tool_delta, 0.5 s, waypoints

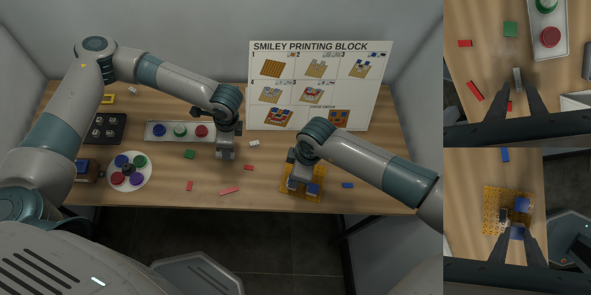R 199 823 327, 0 100 0, -32 0 -95, 31. L -4 828 428, 0 100 0, 8 0 100, 34. Base. Camera 878, -2 88 47, 100 3 0

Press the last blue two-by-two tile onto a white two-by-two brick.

R499502508500500499490 L500500500 B500500500
